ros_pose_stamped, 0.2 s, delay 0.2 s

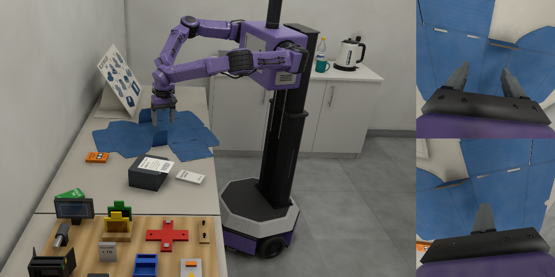R 555 -37 97, 1 0 -100, -100 -5 -1, 0. L 589 91 89, 0 -1 -100, 100 5 0, 70. Base. Camera 956 1496 793, -34 -81 -47, -93 36 6
right_pose: {position: {x: 0.5547, y: -0.0366, z: 0.0972}, orientation: {x: -0.724, y: 0.690, z: -0.002, w: 0.005}}
right_gripper: {position: 0.0000}
left_pose: {position: {x: 0.5888, y: 0.0910, z: 0.0890}, orientation: {x: 0.691, y: 0.723, z: -0.002, w: 0.002}}
left_gripper: {position: 0.0699}
base: {forward: 0.0000, left: 0.0000, turn_left: 0.000}

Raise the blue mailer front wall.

right_pose: {position: {x: 0.4330, y: -0.0166, z: 0.0592}, orientation: {x: -0.723, y: 0.690, z: 0.000, w: -0.001}}
right_gripper: {position: 0.0003}
left_pose: {position: {x: 0.5613, y: 0.0532, z: 0.0410}, orientation: {x: 0.691, y: 0.723, z: -0.001, w: 0.000}}
